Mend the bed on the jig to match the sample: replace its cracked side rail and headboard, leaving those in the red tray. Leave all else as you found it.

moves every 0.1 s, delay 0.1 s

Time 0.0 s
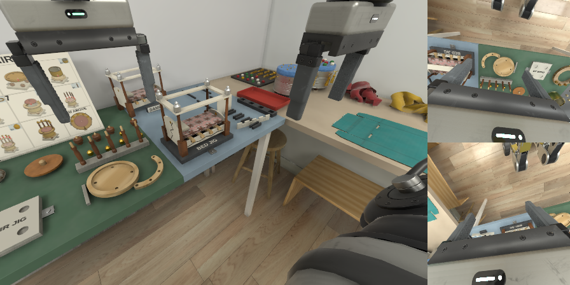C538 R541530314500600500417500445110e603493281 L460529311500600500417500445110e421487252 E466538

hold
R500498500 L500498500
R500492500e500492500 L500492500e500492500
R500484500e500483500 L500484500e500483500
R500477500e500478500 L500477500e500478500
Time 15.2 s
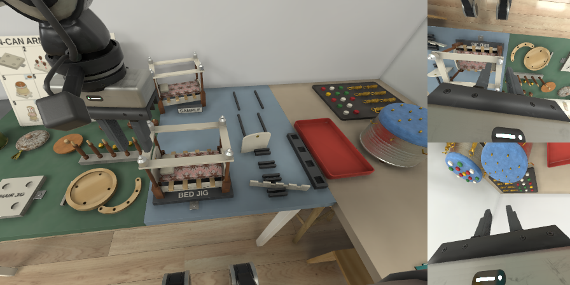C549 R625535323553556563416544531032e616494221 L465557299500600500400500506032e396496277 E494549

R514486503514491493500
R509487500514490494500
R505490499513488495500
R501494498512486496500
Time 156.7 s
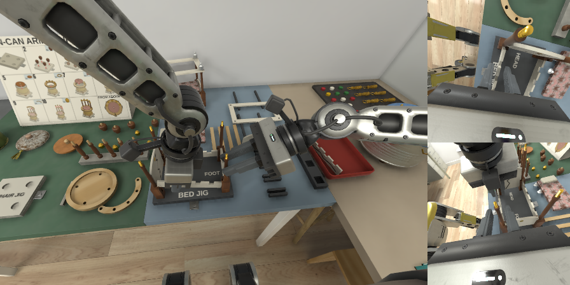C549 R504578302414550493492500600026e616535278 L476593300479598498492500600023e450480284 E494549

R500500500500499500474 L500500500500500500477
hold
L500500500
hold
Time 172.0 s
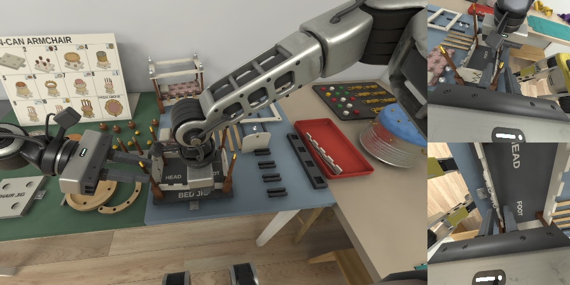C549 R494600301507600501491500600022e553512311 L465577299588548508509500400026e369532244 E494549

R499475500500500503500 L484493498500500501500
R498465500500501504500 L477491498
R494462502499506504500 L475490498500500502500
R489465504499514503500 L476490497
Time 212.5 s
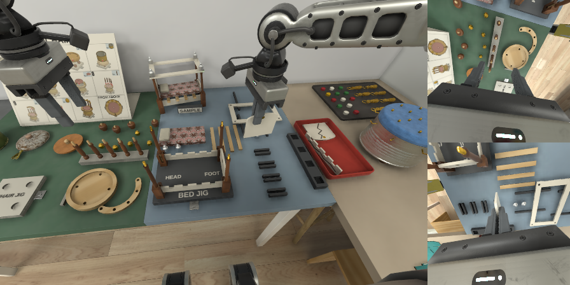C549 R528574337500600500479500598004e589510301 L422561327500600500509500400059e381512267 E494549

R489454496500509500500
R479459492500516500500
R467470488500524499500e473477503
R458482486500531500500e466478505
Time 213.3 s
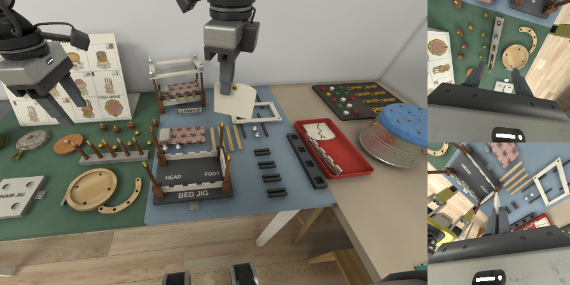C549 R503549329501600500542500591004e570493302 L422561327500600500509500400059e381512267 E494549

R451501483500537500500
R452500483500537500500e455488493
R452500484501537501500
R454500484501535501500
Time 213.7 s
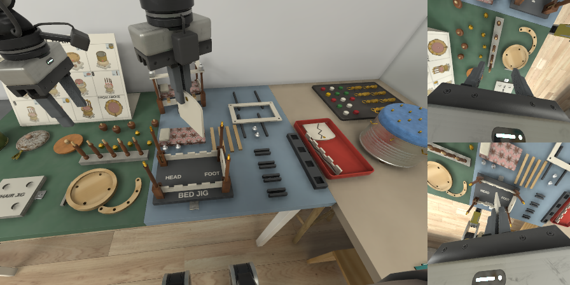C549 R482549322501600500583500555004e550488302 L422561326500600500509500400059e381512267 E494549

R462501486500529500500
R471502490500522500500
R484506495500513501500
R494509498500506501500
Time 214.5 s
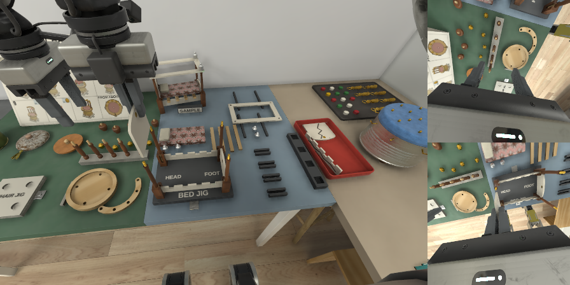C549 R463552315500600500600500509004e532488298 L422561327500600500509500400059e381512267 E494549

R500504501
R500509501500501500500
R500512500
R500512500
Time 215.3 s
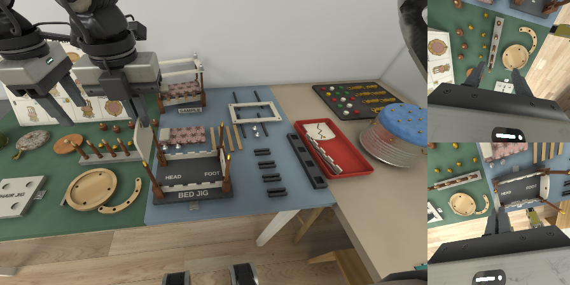C549 R463560316500600500600500508004e532490299 L422561327500600500509500400059e381512267 E494549

R500505500
hold
hold
R500505500
R500511500
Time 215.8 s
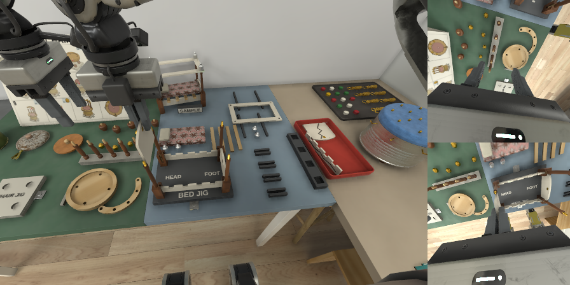C549 R463561316500600500600500508004e532491300 L422561327500600500509500400059e381512267 E494549

R500518499
R500524500
R500527500
R500526499
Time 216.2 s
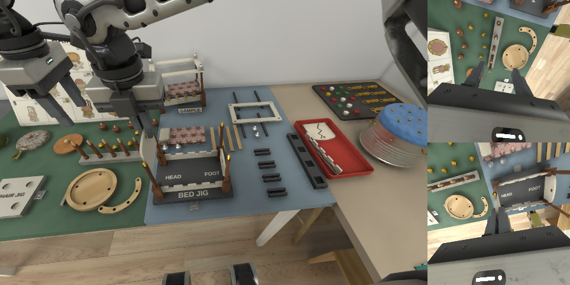C549 R463568316500600500600500508004e531494301 L422561327500600500509500400059e381512267 E494549

R500521499
R500514500
R500508500
hold
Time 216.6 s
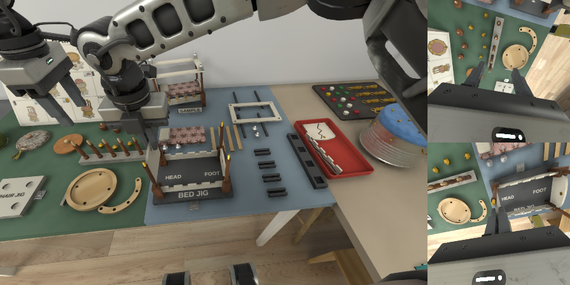C549 R463577316500600500600500508004e530498303 L422561327500600500509500400059e381512267 E494549

R500500500
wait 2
R500501500
R500504500
R500506500
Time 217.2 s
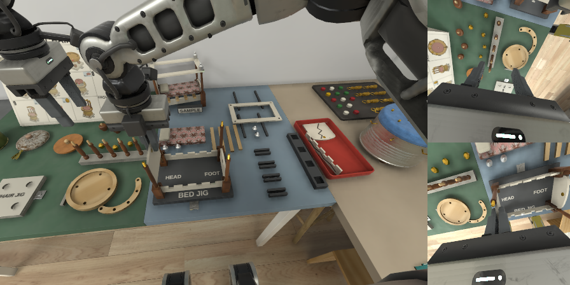C549 R463578316500600500600500508004e529498303 L422561327500600500509500400059e381512267 E494549

R500505500
R500503500
hold
hold
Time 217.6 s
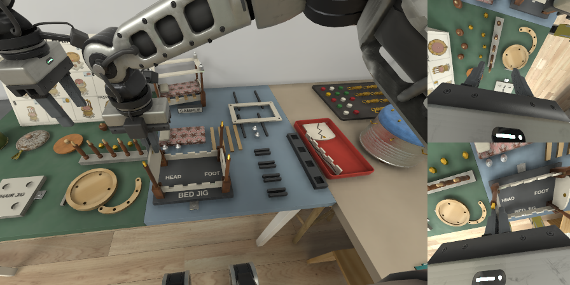C549 R463580316500600500600500508004e529499303 L422561327500600500509500400059e381512267 E494549

hold
R500504500
R500508499
R500511499
R500512500
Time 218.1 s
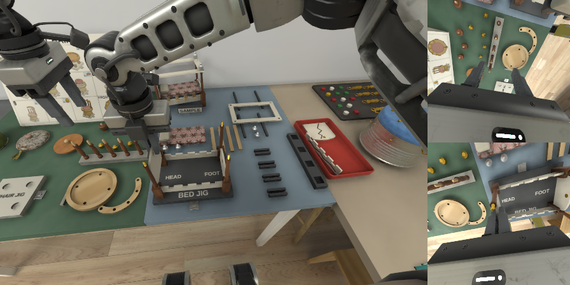C549 R463582316500600500600500508004e529500303 L422561327500600500509500400059e381512267 E494549

R500511500
R500509500
R500507499
R500505500
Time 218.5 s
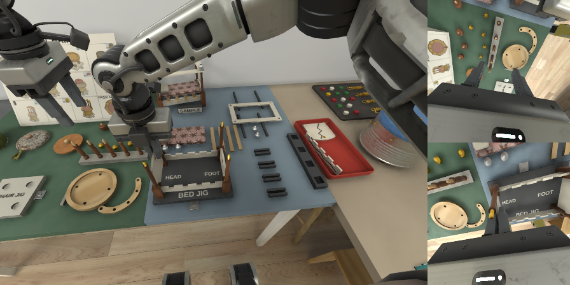C549 R463586315500600500600500508004e528502304 L422561327500600500509500400059e381512267 E494549

R500505500
R500505500
R500506500
hold
hold
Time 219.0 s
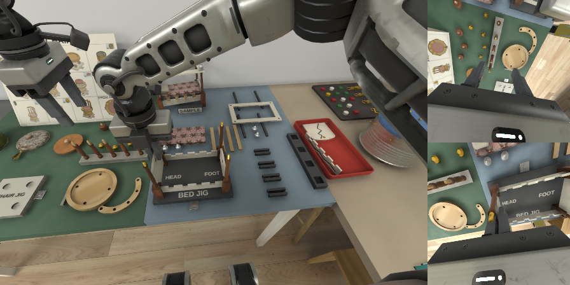C549 R463587316500600500600500508004e528503304 L422561327500600500509500400059e381512267 E494549

R500503500
R500500500
R500498500
R500497500
hold
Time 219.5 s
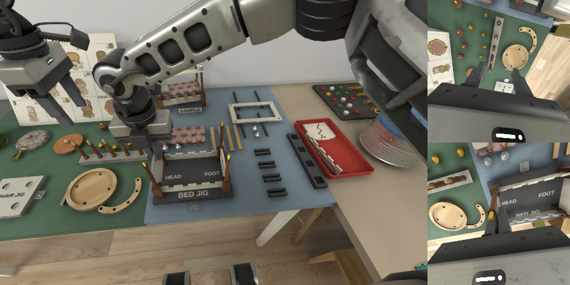C549 R463587315500600500600500508004e528503304 L422561326500600500509500400059e381512267 E494549

hold
hold
R500498501
R500496501
R500495501
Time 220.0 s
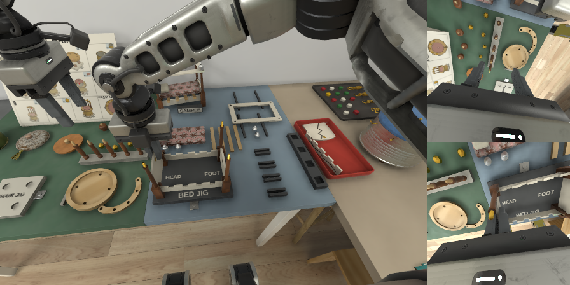C549 R463586315500600500600500508004e528502304 L422561327500600500509500400059e381512267 E494549

R500496501
hold
R500499500
hold
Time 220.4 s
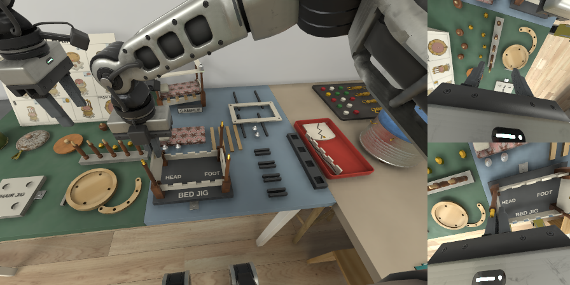C549 R463585316500600500600500508004e528502304 L422561327500600500509500400059e381512267 E494549

hold
R500495500
R500489500
R500480500
R500473500e503485494
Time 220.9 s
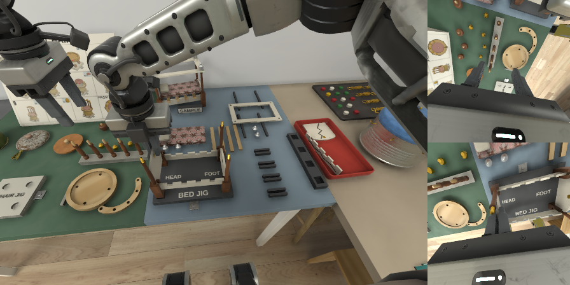C549 R463582316500600500600500508004e529500303 L422561327500600500509500400059e381512267 E494549

R500469500
R500469500
R500469500
R500469500
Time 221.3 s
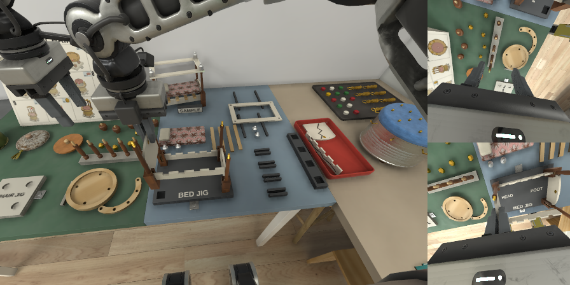C549 R463569316500600500600500508004e531494301 L422561327500600500509500400059e381512267 E494549

R500470500
R500472500
R500478500
R500485500
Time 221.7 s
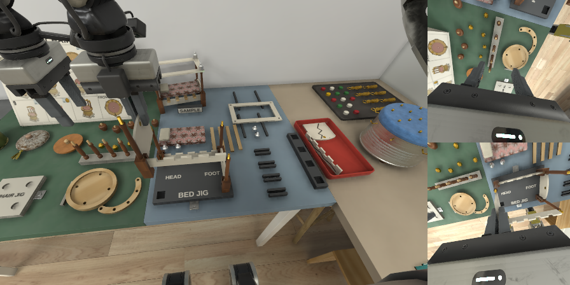C549 R463555316500600500600500508004e532488298 L422561327500600500509500400059e381512267 E494549

R500493500
hold
hold
hold
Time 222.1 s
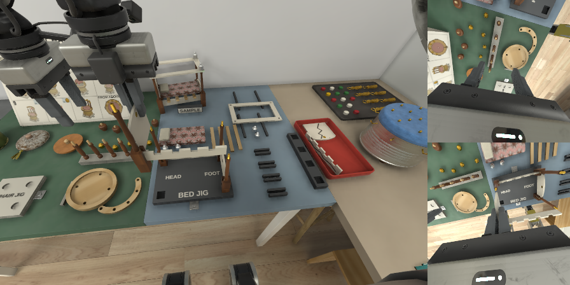C549 R463552316500600500600500508004e532488298 L422561327500600500509500400059e381512267 E494549

hold
R500505500
R500510499
R500513499
R500515500
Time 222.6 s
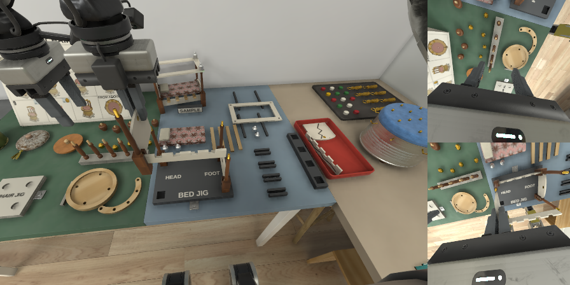C549 R463555316500600500600500508004e532488298 L422561327500600500509500400059e381512267 E494549

R500518500
R500522500
R500525500
R500526500
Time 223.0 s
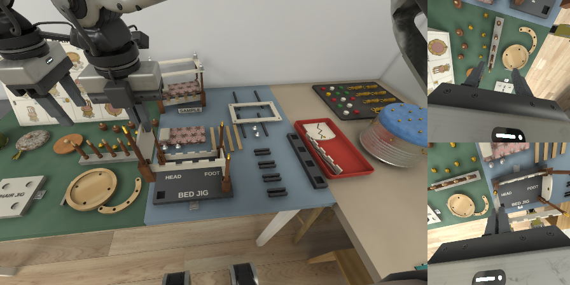C549 R463564316500600500600500508004e531492300 L422561327500600500509500400059e381512267 E494549

R500527500
R500526500
R500521500
R500513499
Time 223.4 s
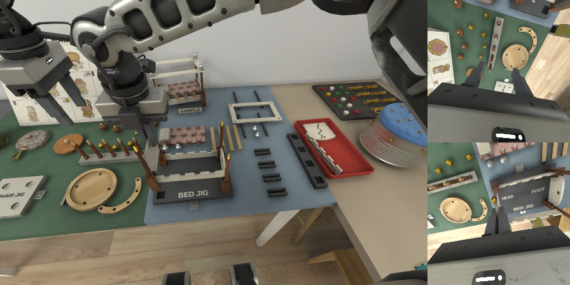C549 R463575316500600500600500508004e530496302 L422561327500600500509500400059e381512267 E494549

R500506500
hold
R500500500
hold
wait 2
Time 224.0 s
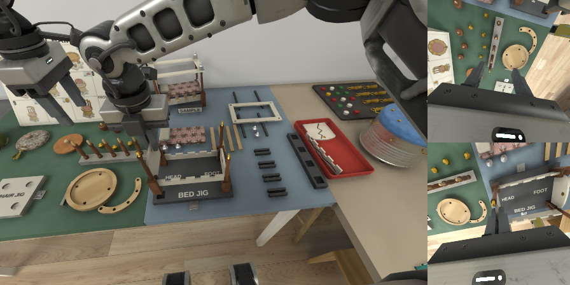C549 R463578316500600500600500508004e529498303 L422561327500600500509500400059e381512267 E494549

hold
R500500501500499500500
hold
R500501500
hold
R500502499
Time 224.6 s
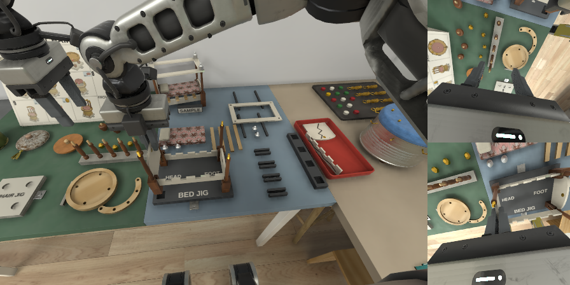C549 R463578316500600500600500509004e529498303 L422561327500600500509500400059e381512267 E494549

hold
R500501500
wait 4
R500500499
hold
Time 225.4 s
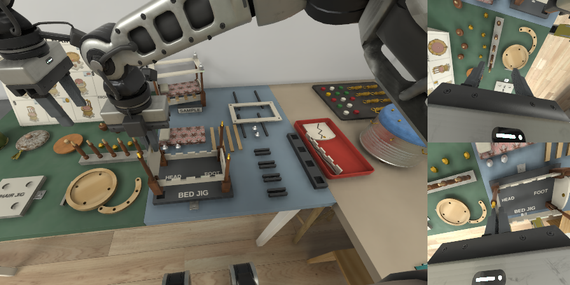C549 R463579316500600500600500509004e529499303 L422561327500600500509500400059e381512267 E494549

R500501500
hold
R500501500
hold
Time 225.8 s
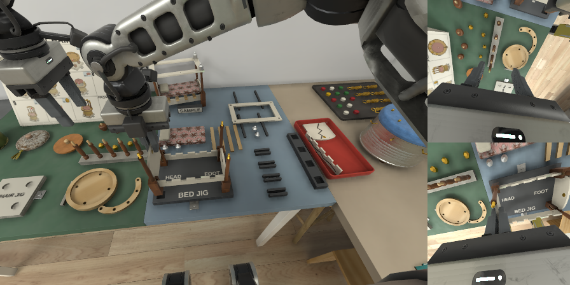C549 R463579316500600500600500509004e529499303 L422561327500600500509500400059e381512267 E494549

hold
R500501500
R500502500
R500502500
R500502500
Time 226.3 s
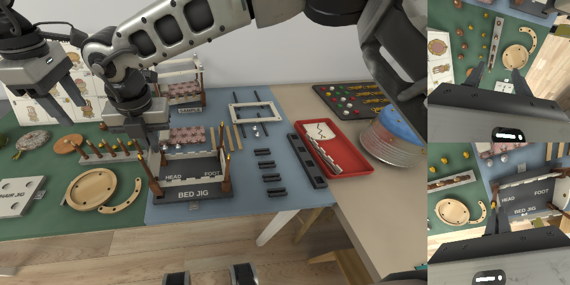C549 R463580316500600500600500509004e529499303 L422561327500600500509500400059e381512267 E494549

hold
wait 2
R500501500
R500503500
R500504500
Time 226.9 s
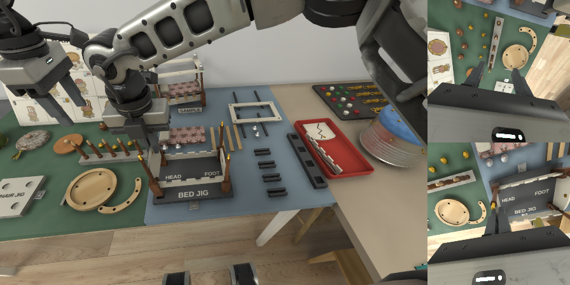C549 R463580316500600500600500509004e529499303 L422561327500600500509500400059e381512267 E494549

R501504500
R501504500
R500503500
R500502500
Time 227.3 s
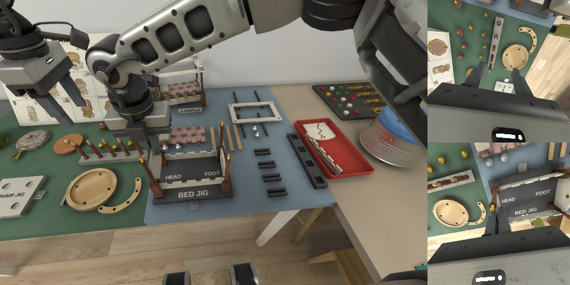C549 R463582315500600500600500509004e529500303 L422561327500600500509500400059e381512267 E494549

R500501500500501500500
R500500500
hold
hold
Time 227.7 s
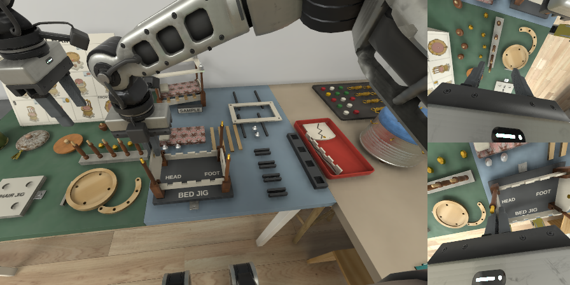C549 R463583315500600500600500508004e529501304 L422561327500600500509500400059e381512267 E494549

hold
R500501501
hold
R500501500
R500501500
R500502500
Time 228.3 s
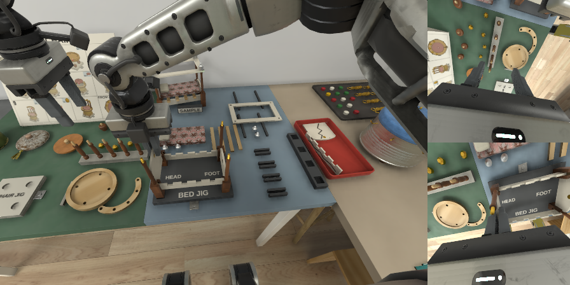C549 R463583316500600500600500508004e529501304 L422561327500600500509500400059e381512267 E494549

hold
R500501500
hold
hold
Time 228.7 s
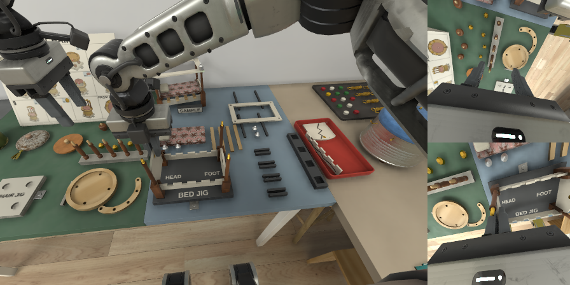C549 R463584316500600500600500508004e529501304 L422561327500600500509500400059e381512267 E494549

hold
R500501499
R500503499
R500504500
R500503500
hold
